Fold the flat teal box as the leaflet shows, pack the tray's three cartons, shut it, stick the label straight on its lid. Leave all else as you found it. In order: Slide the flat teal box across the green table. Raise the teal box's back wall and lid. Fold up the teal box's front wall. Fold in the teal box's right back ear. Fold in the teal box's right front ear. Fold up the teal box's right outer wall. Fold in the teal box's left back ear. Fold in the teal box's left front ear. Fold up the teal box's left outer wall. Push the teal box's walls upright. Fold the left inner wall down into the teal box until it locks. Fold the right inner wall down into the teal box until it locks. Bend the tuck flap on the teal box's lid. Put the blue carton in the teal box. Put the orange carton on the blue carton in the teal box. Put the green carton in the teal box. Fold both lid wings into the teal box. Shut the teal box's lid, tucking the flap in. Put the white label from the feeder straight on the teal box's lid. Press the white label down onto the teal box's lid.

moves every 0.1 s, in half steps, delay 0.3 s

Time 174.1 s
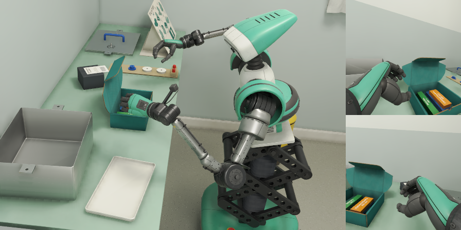C532 R498701704451570449413455520025t514527624i521567625m505567626r488568622l472569609e618677763 L477701590478557579591541496043t514482624i521424626m504424626r487424622l473422609e570742535

hold
hold
hold
hold
hold
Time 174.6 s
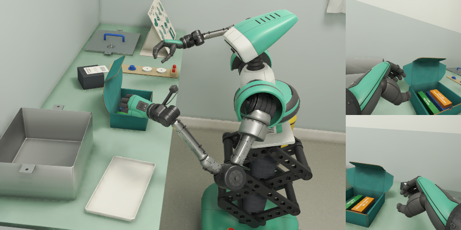C532 R498701703451571449413454520025t514527624i521567625m505567626r488568622l472569609e618677763 L477701589478557579591541496043t514482624i521424626m504424626r487424622l473422609e570742535

hold
E490500
E466498
E436497
E415496
E416496
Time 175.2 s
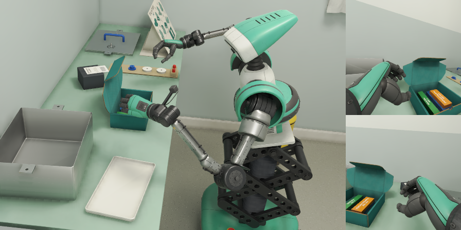C532 R498701703451571449413454520025t514527624i521567625m505567626r488568622l472569609e618677763 L477701589478557579591541496043t514482624i521424626m504424626r487424622l473422609e570742535

E439497
hold
hold
hold
hold
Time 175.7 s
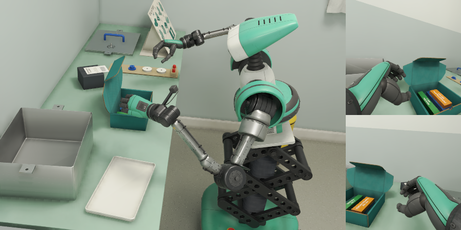C532 R498701703451571449413454520025t514527624i521567625m505567626r488568622l472569609e618677763 L477701589478557579591541496043t514482624i521424626m504424626r487424622l473422609e570742535

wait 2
R481500496491502496500 L484498503505496495500t501497500i500503500m500502500r500502500l500501500
R455502491480506494500 L464494506510492488500t501494500i500506500m500506500r500505500l500504500
R427504485469508490500 L443494510514486481500i500506500r500505500
R408504483460512486500 L431492513518482478500t500496500i500506500m500506500r500505500l500504500
R400506480456512485500 L423490514519480475500t500496500r500504500l500504500
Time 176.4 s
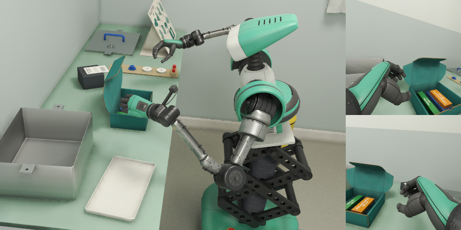C532 R495701702452569446413457523025t514527624i521567625m505567626r488568622l472569609e612683764 L475700589478556580592538499040t515481624i521426626m504426626r487425622l473422609e568741535

R399504478456512485500e385608457 L419490515521480475500i500503499m500502499r500503500l500505500
R401506476456514485500e395576449 L421490513521480475500t501487497i500507498m500504498
R403504478458514484500e406556444 L427490513519480475500t500499500i500501500m500501500
R420504480465510487500e426538450 L441492511516482480500t500494499i500503500m500502500
R442502486476508491500 L457494509513486485500t499505501i500497501m500499501
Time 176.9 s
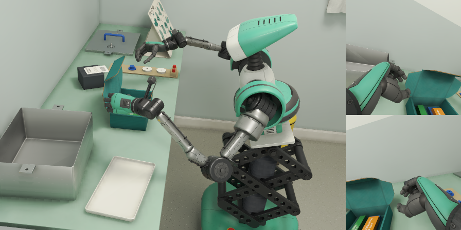C532 R471702697454552428412481543025t514527624i521567625m505567626r488568622l472569609e583715758 L456698593476547585597516518025t515474624i521434625m504433625r487432622l473430609e553735542

R470500494487506497500 L477496505
hold
L500498500500498500500m500499500
Li500499500
L502500500
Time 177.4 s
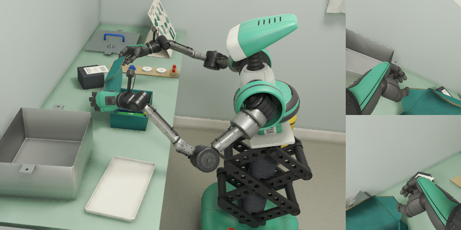C532 R455702693453538420414500551025t514527624i521567625m505567626r488568622l472569609e571721749 L444696595473541587595500530023t515472624i521434625m504434625r487432622l473431609e546731547

R500500498 L500502502
R498500492 L502502508
R494500483 L502506518
R492500473 L504512528
R489500466 L504518536
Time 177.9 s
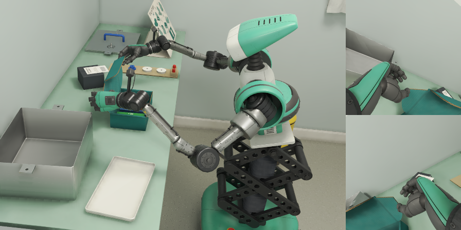C532 R455702692453538421414500551025t514527624i521567625m505567626r488568622l472569609e570721749 L444696595472541587595500531024t515473624i521433625m504433625r487432622l473431609e546731548

R488500462 L504522540
R488500462 L506522540
R491500469 L505518532
R493500479 L503512524
R498500488
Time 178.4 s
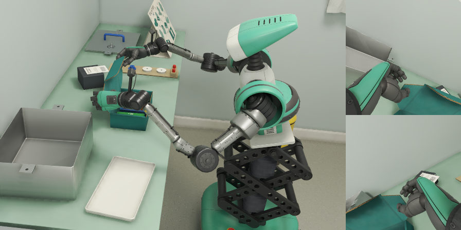C532 R453703684453538421414500551025t514527624i521567625m505567626r488568622l472569609e565723744 L445701604472541587595500531025t515473624i521433625m504433625r487432622l473431609e547735551

L503502503
hold
hold
R500498500t501503500i500499501m499496500r500497500l500497500 L500498500t500498500i500503500m500503500r500503500l500503500
Rt501505500i500496501m499494500r500495500l500495500 Lt500496500i500505500m500505500r500505500l500505500
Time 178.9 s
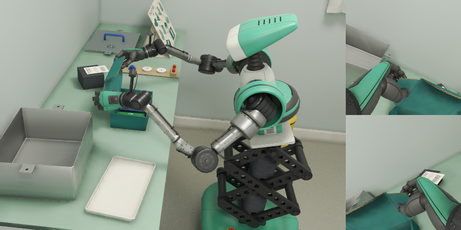C532 R451703680453538421414500551025t514527624i521567625m505567626r488568622l472569609e563723742 L445703608472541587595500531025t515473624i521433625m504433625r487432622l473431609e547736552

Ri500495500m500494499r500495500l500494500 Li500505500m500505500r500505500l500505500
Rt500504500i500493499m500494499r500495500l500494500 Lt500497500i500505500m500505500r500505500l500506500
Rt500504500i500493500m500494500r500495500l500494500 Lt500497500i500505500m500505500r500505500l500506500
Rt500504500r500495500l500494500 Li500505500m500505500r500505500l500506500
Rt500505500i500495500m500495500r500495500l500494500 Lt500497501i500506500m500505500r500505500l500506500
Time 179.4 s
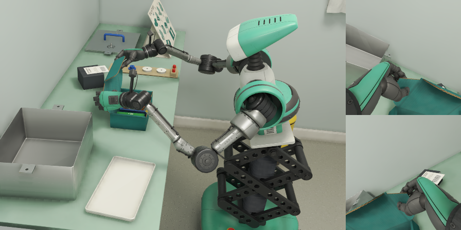C532 R451703680453538421414500551014t515532624i521562625m504561625r488562622l472563609e563723742 L445703608472541587595500531015t515469624i521439626m504439625r487438622l473436609e547736552

Rt500505500i500493500m500494500r500495500l500494500 Lt500497501i500506500m500505500r500505500l500506500
Rt500505500r500495500 Lt500496500i500506500m500505500r500505500l500505500
Rt500502500m500498500r500495500l501499500 Lt500494500m500505500r500505500l500501500
Rt500508497i500495498m500499499r500493500l501499499 Lt500497499m500501499l500501500
Rt501515494i500492496m500498498l500499499 Lt501492497i500505498m500501499r500506500l500501499
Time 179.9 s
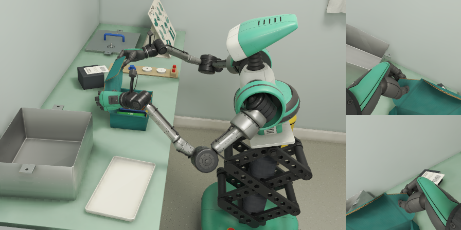C532 R451703681453538421414500551001t515537625i521554627m504553626r487554622l472554610e563723742 L445703608472541587595500531003t515465625i521447626m504447626r487446622l472446610e547736552

Rt502519492i499491495m501496497r501497499 Lt501485494i499509496m501502498r500502499
Rt502518493i499492496r501495498 Lt502480493i499510496m501504498r501504498
Ri499491497 Lt502482493r501504498
Rr501495498l501500500 Lr501503498
Rt501517494 Lt501483494
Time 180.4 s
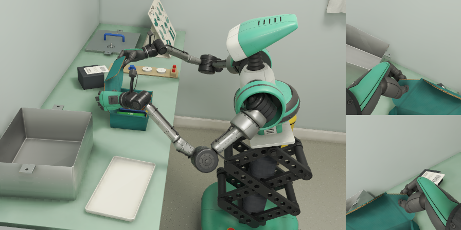C532 R451703680453539421414500551000t516539624i521552625m504552625r487551623l472553609e563723742 L445703608472541587595500531000t515463624i521449625m504449625r487449622l472447609e547736552

hold
hold
L500498498500500500500
hold
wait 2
R512498499498502500500 L512498499500496500500
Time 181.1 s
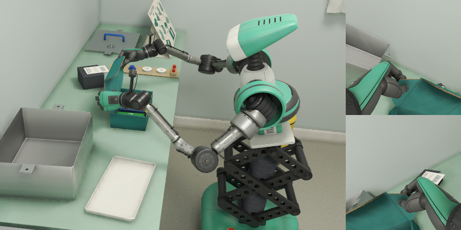C532 R451703680453538421414500551000t516539624i521552626m505552625r488550623l473553609e563723742 L445703608472541587595500530000t515463624i521449626m505449625r488449622l472447609e547736552

R522498497498506500500m500497499r501495497l499501500 L525498501502490502500
R529498492497518503500 L536498505507480503500
R528500488493528506500 L537498509509470504500
R525500484491534508500e504532481 L533498511509466506500
R521500481491534508500 L526500515511464506500
R518502480491534508500 L522502518511464506500
